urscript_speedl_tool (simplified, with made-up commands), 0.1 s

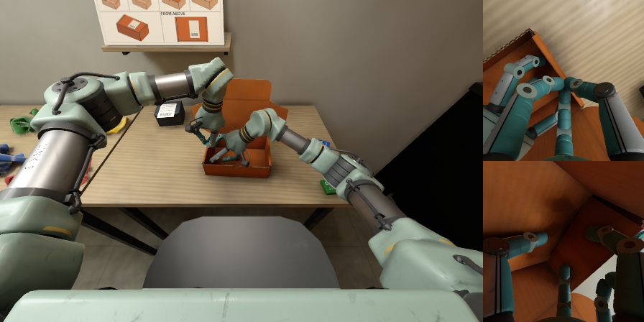R -93 484 434, -69 72 5, -72 -70 5, 63, tips 0 -33 143, 36 21 147, -38 24 147. L -124 412 435, -24 97 2, -97 -24 7, 0, tips 0 9 146, 6 -3 146, -8 -3 145. Base. Head 0 50. Camera 519, 0 77 64, 100 0 0

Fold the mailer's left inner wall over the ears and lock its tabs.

right: speedl(in_tool([0.000, 0.000, 0.000, 0.00, 0.00, 0.00]), a=5)
right: rq_move(114)
right: set_thumb([0.000, -0.010, -0.001])
right: set_index([0.000, 0.000, 0.000])
right: set_middle([0.007, -0.010, 0.000])
left: speedl(in_tool([0.000, 0.000, 0.000, 0.00, 0.00, 0.00]), a=5)
left: rq_move(255)
left: set_thumb([0.000, 0.000, 0.000])
left: set_index([0.000, 0.000, 0.000])
left: set_middle([0.000, 0.000, 0.000])
set_base([0.000, 0.000, 0.00])
set_head([0.00, 0.00])
